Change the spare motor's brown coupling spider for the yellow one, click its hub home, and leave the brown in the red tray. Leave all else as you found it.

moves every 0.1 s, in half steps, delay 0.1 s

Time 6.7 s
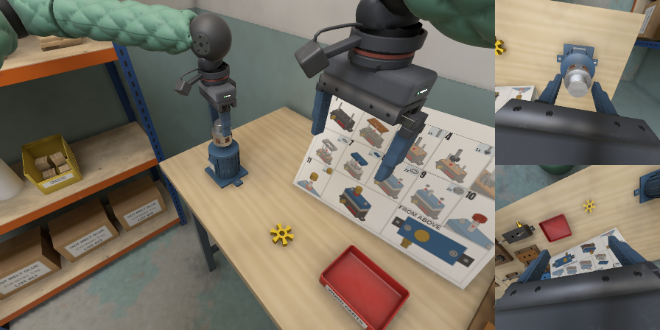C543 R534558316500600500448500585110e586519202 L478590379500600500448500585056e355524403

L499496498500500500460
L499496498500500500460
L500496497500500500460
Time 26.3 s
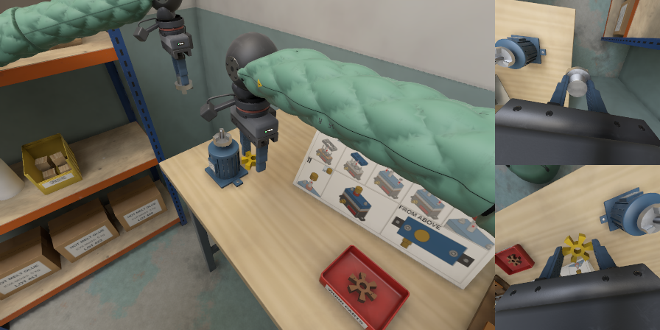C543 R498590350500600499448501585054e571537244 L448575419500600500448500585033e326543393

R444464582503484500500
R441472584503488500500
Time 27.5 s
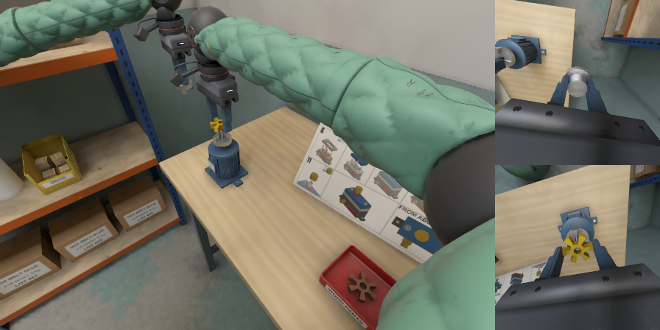C543 R478588379500600500438500579054e547535272 L448575419500600500448500585033e326543393

R497508497
R497510497
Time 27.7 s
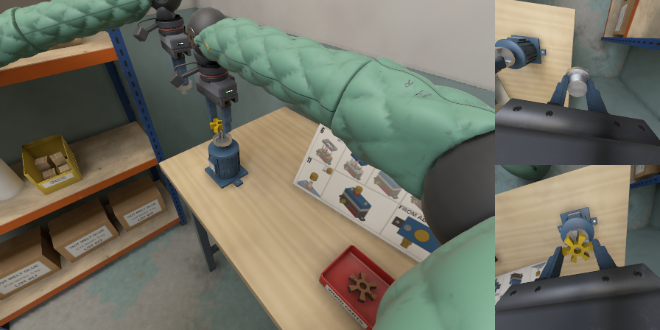C543 R478589379500600500437500578054e547536272 L447575419500600500448500585033e326543393

R500512497
R500514497
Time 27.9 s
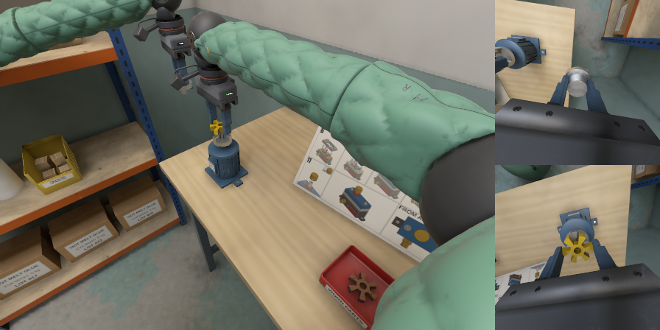C543 R478590379500600500437500578054e547536272 L448575419500600500448500585033e326543393

R499516496
R497516497
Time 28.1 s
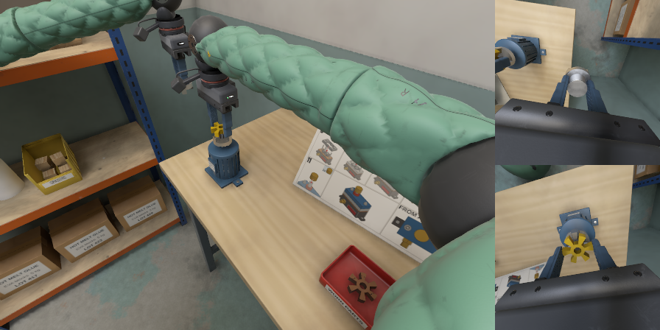C543 R478592379500600500437500578054e547537272 L448575419500600500448500585033e326543393

R497514497
R499514496
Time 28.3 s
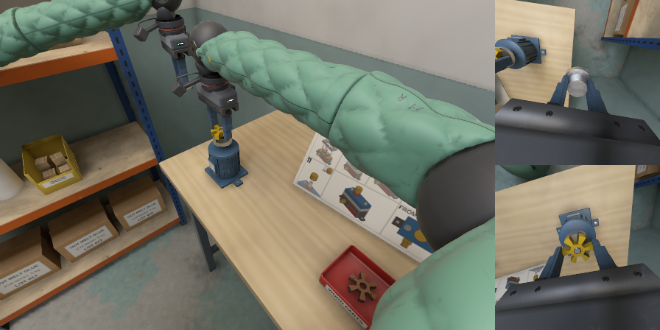C543 R478594379500600500437500578054e547538272 L448575419500600500448500585033e326543393

R499512496
hold
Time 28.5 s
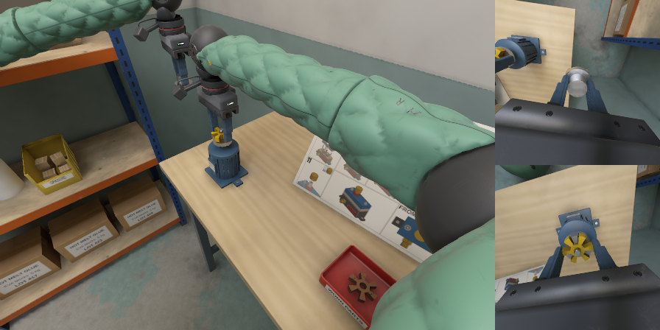C543 R478596379500600500437500578054e547539272 L448575419500600500448500585033e326543393

R499498498
hold
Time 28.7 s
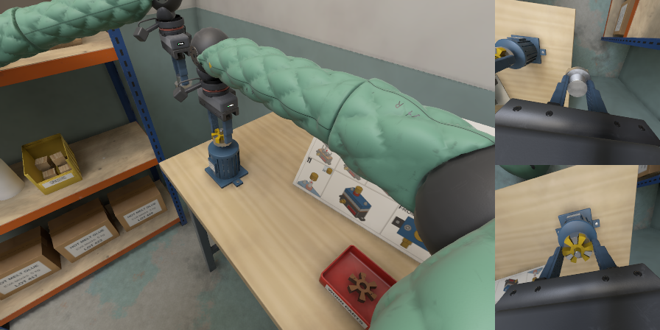C543 R478596379500600500437500578054e547539272 L448575419500600500448500585033e326543393

hold
R499496496500500500510
R499496496500500500509
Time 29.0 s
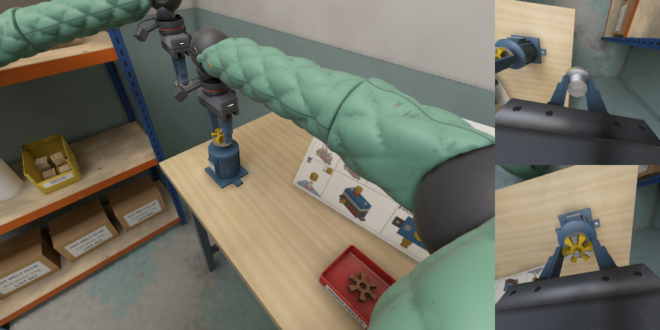C543 R478596379500600500437500578054e547539272 L448575419500600500448500585033e326543393

hold
hold
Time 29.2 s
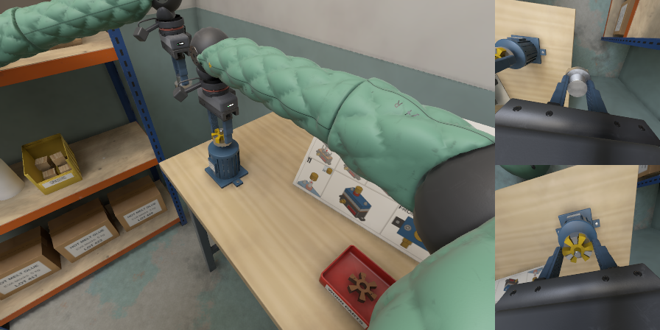C543 R478596379500600500437500578063e547539272 L448575419500600500448500585033e326543393

R499496498502500499510
R499484498
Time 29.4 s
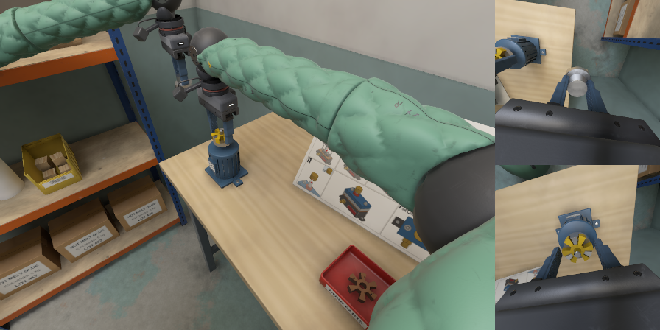C543 R478596379500600500437500578063e547539272 L447575419500600500448500585033e326543393

R500468497500500500500
R500446494
